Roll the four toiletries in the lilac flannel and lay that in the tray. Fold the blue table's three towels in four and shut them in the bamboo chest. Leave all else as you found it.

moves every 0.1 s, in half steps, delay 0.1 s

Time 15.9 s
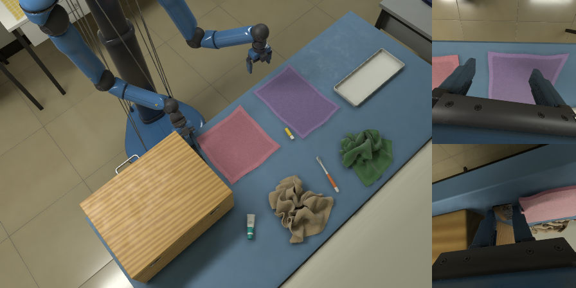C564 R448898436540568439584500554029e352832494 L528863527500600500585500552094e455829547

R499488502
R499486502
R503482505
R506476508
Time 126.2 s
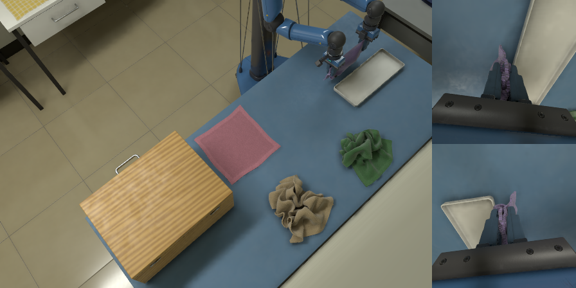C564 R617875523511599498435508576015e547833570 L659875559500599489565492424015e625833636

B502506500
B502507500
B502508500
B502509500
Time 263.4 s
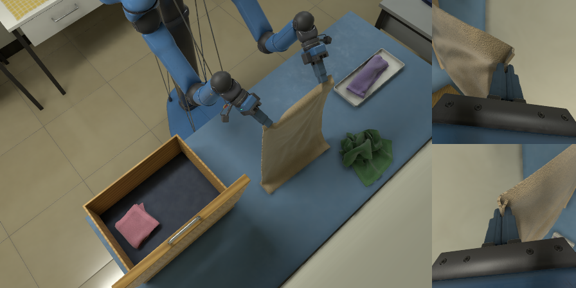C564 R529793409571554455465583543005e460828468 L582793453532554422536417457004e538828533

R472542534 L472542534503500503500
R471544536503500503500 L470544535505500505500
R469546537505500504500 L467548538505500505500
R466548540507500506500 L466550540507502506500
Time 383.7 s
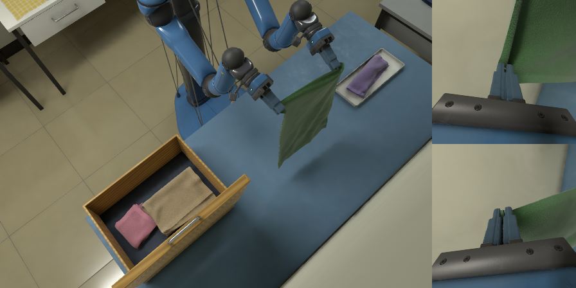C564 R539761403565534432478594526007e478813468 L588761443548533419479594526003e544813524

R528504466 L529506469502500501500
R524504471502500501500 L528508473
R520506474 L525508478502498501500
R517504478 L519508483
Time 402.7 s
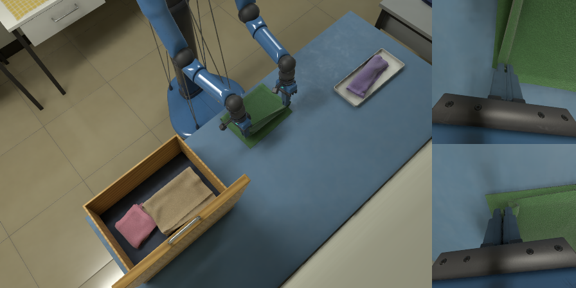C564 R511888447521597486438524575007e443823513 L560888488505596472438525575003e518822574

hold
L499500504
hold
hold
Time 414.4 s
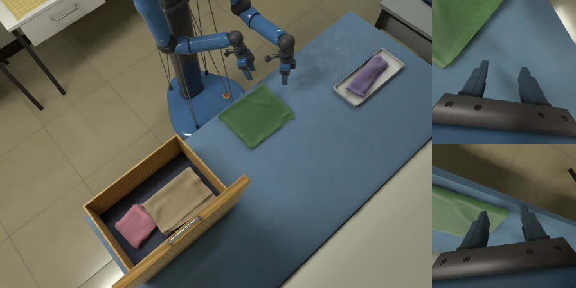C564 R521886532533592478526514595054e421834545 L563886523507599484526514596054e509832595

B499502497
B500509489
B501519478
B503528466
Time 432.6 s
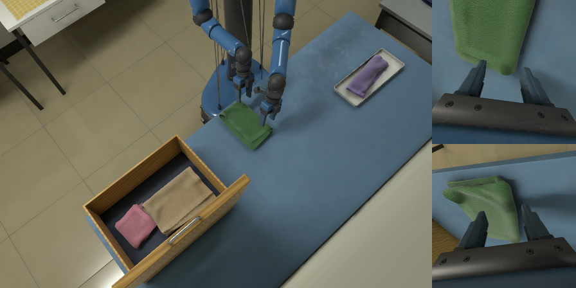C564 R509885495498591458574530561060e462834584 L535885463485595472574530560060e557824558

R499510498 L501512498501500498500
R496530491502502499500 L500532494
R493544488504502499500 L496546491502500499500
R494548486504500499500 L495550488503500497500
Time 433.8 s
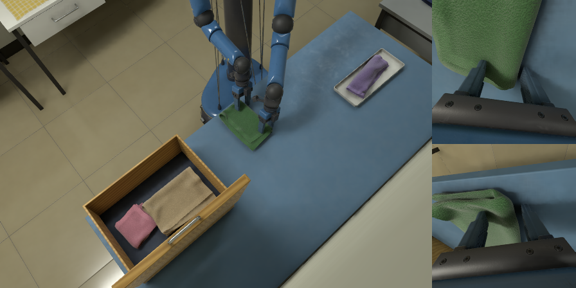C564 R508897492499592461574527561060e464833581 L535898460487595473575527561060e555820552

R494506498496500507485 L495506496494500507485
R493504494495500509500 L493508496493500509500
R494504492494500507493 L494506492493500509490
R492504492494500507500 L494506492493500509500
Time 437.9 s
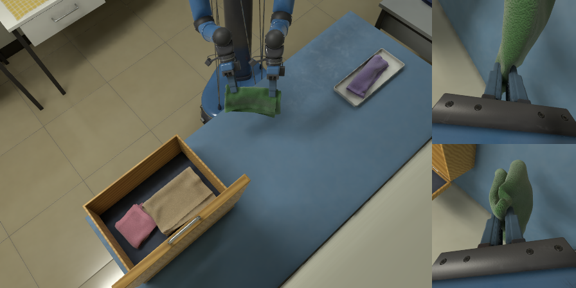C564 R499829471521575437513561578012e465831568 L539829465499578438512562578014e555827566

R505430474495466503500 L516430519495468503500
R502456484498478501500 L509456513498480501500
L503486505500492500500
R500498500
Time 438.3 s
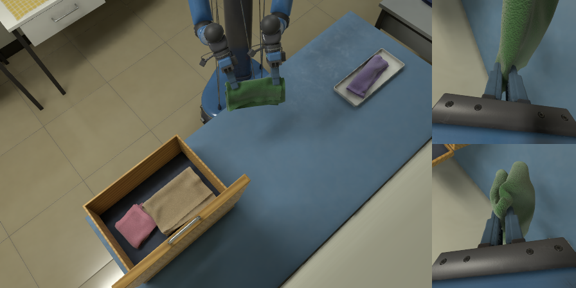C564 R500815465534573441494564577012e466826556 L542815469511576436495564576013e552825562

hold
hold
hold
hold
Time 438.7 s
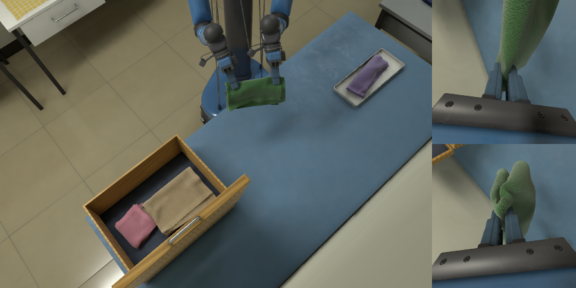C564 R500815465534573441494564577012e465826556 L542815469512576437494564576013e551825562

R500500500499498502500
hold
hold
hold
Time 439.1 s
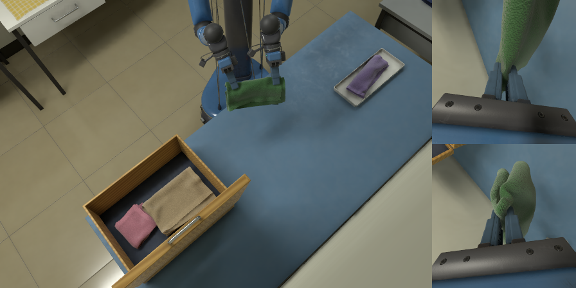C564 R500815465534574441494564577012e466826556 L542815469512576437494564576013e552825562

hold
hold
hold
hold
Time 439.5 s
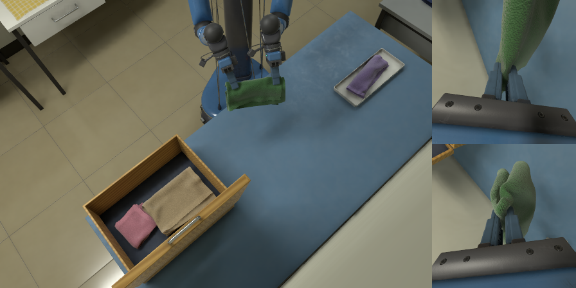C564 R500815465534574441494564577012e466826556 L542815469512576437494564576013e552825562

hold
hold
hold
hold
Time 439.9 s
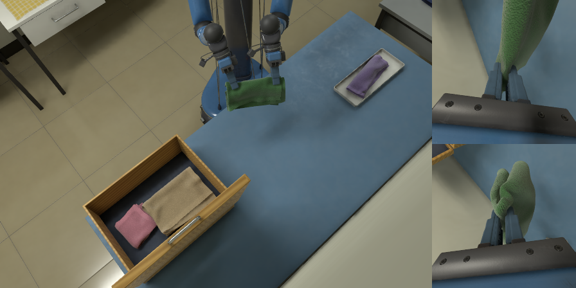C564 R500815465534574441494564577012e466826556 L542815469512576437494564576013e552825562

hold
hold
hold
B500497501
B501494502
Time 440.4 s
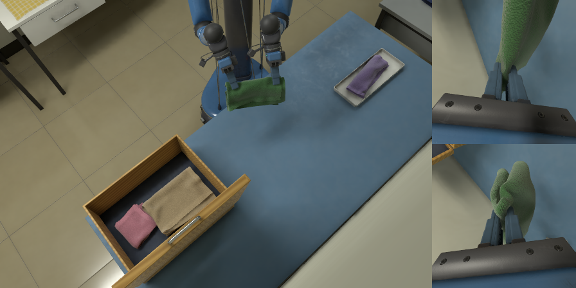C564 R500815465534574441494564577012e466826556 L542815469512576437494564576013e552825562

B503489505
B505484507
B506478509
B507473511
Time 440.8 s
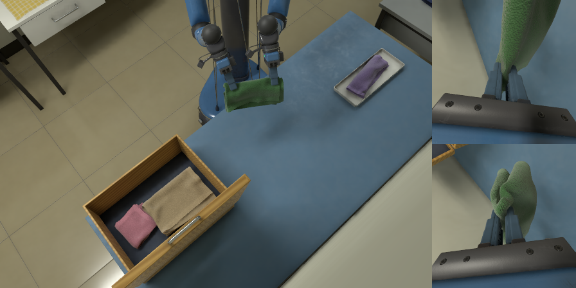C564 R498814464535574442492564576012e462826554 L539815468513576437493564576013e548825561

B508468513
R496500501 B509464515
B511460517
B512456520
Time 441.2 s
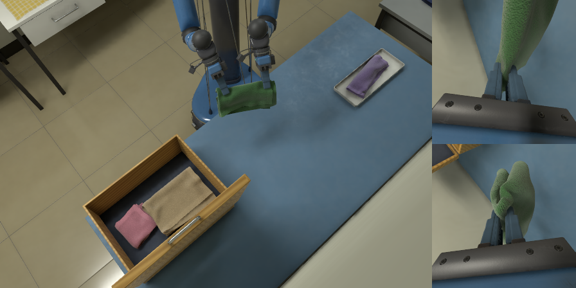C564 R490815458537573443489564576012e451826548 L531815464515576437490564576013e537825558

B513452521
B514448522
B516445524
B517441526
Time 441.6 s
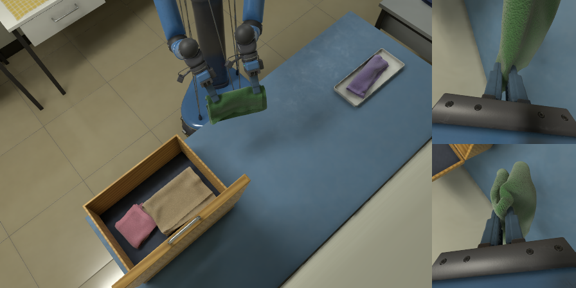C564 R479815450541573446484564575012e435826537 L520815458519576438485564575013e520825552

B517439526
B517436527
B518435528
B519433529
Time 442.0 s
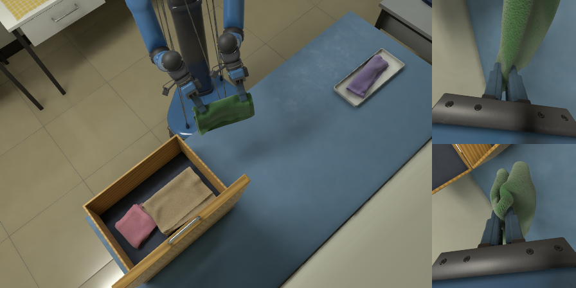C564 R466815437545573449478564574012e416826521 L506815449525576440479564573013e499825543

B520431530
B520430530
B520430530
B520430530
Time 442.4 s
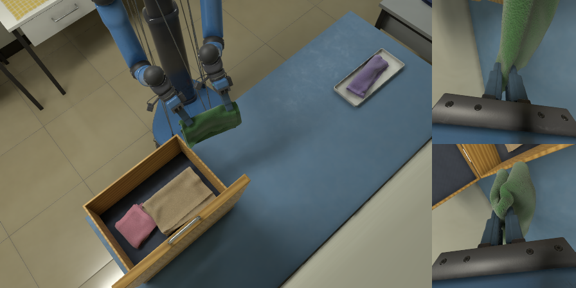C564 R453815423550573454472564571012e395826502 L492815438530576443472564571013e476825532

B520429531
B520430531
B519431530
B519432529
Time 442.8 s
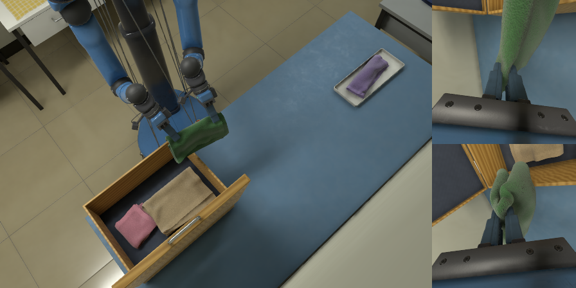C564 R441815407554573459465564568012e377826480 L478815426535576446465564568013e454825517

B518434528
B518436527
B517438526
B516441525
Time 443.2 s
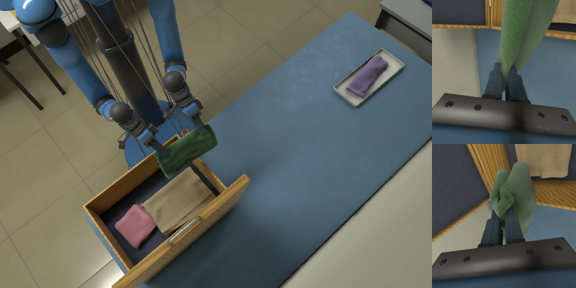C564 R431815391557573463459564565012e361826458 L467815413540576449460564565013e435825502

B515445524
B515448523
B514451522
B512455520
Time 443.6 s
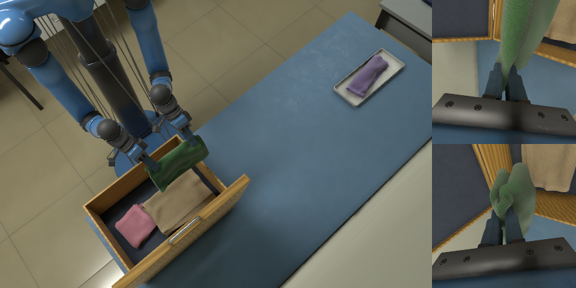C564 R425815377560573468455564562012e349826438 L458815402543576452455564562013e419825488

B510460517
B510464515
B509468514
B507473512
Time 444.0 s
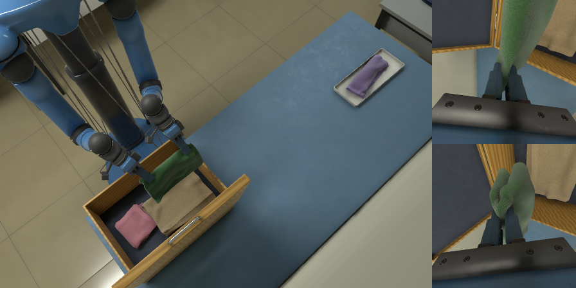C564 R420815367561573471451564559012e341826423 L452815393546576455452564560013e409825477

B505478509
B504483507
B503488505
B502493503
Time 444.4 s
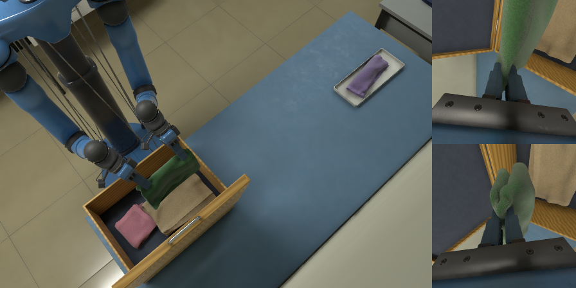C564 R418815361562573473450564558012e337826415 L450815388547576456450564558013e403825470

hold
hold
hold
hold
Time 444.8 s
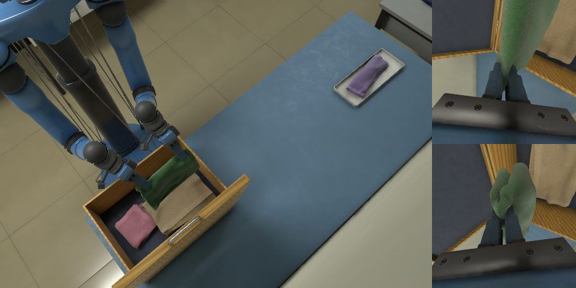C564 R418815361562573473450564558012e336826414 L450815388547576456450564558013e402825469

hold
hold
hold
hold
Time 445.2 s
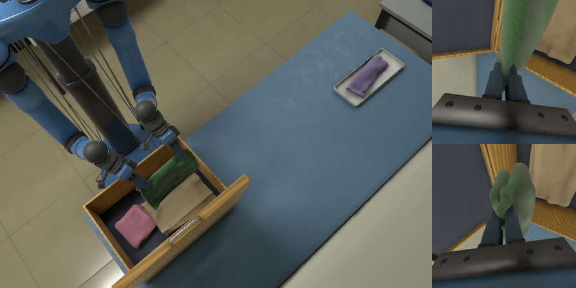C564 R418815361562573473450564558012e336826414 L449815388547576456450564558013e402825469

hold
hold
hold
hold
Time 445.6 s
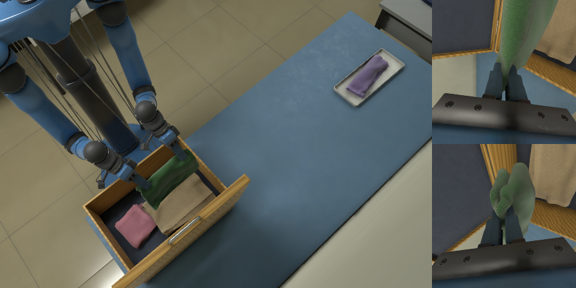C564 R418815361562573473450564558012e336826414 L450815388547576456450564558013e402825469

hold
hold
R508526479498500499500 L511524476498500499500
R518552457497502497500 L521552454497502497500
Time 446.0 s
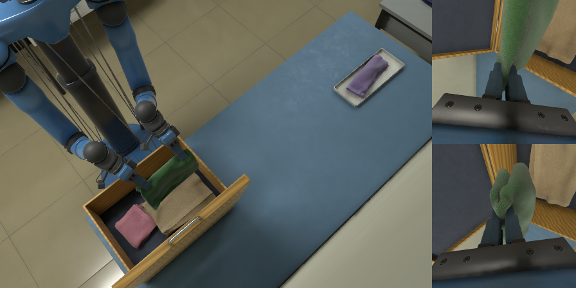C564 R418815361562573472450564558012e336826414 L450815388547576456450565558013e402825469

R520562450497504497500 L525562449497504497500
R519562453495504496500 L524562453497504497500
R518564464 L521562462
R516562473497500497500 L518562472496500499500
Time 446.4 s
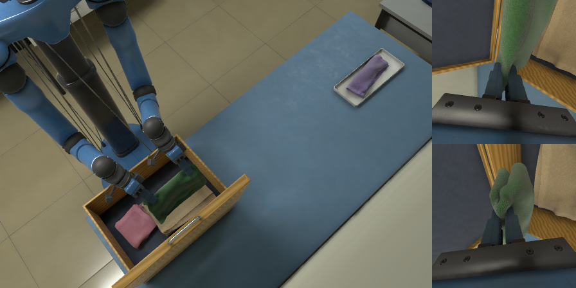C564 R423829350563571469453567558012e334827414 L455829377548575453453566558013e403825469

R514560481497500497500 L516562480494500498500
R513562483495500496500 L515564483495500496500
R511562484 L514562487
R510560486496500499500 L511560489
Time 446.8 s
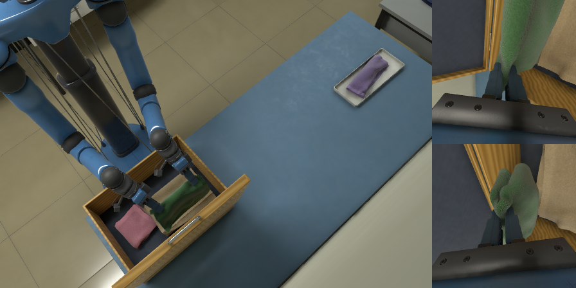C564 R426843346564570468454568557012e332828415 L458843372549573451454568557013e403826471

R507554490 L509556490498498499500
R504550495 L505550495
R500544500 L500544500
R496538505 L495538505
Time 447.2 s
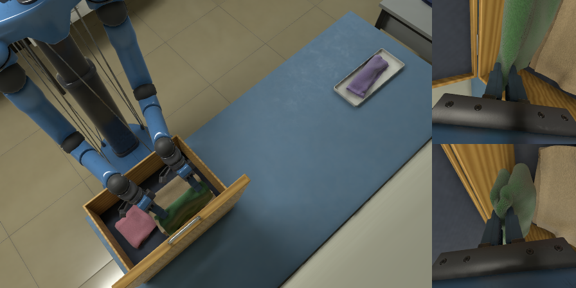C564 R428855344564569467454569556012e331829415 L460855370549572451454569556013e402826472

R490532512500498500500 L490534514500500500500
R484530519501498502500 L484532519501500502500
R479528523501500502500 L481528524503500503500
R476526527501500502500 L478526527503500503500
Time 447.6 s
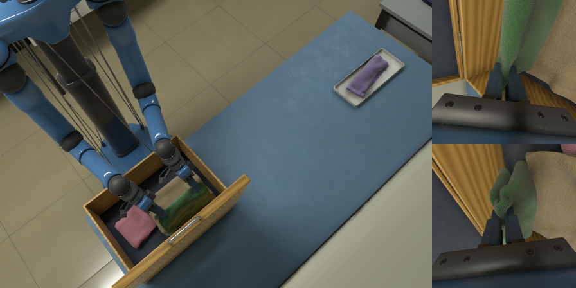C564 R425863347564570468453568557012e329830418 L457863373548573452454568557013e401828475

R475526530505500504500 L474528532505500504500
R474528532507500506500 L474528532507500506500
R472530534508498508500 L474528534508498508500
R472532534508498508500 L472530534508498508500
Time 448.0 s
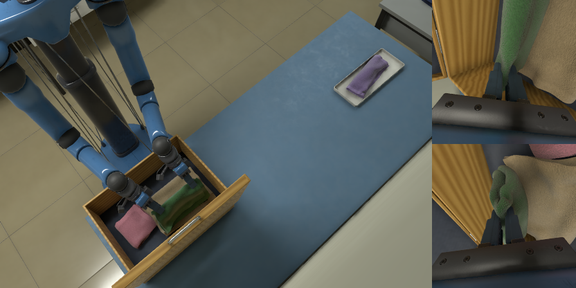C564 R420869353561574471452564560012e324832422 L452869380545577455451564560013e398830480

R473532532508500508500 L473532532510500507500
R473532532510500509500 L474532532510500507500
R475530530510498509500 L475530530510500509500
R476530529510498509500 L476530529508500508500
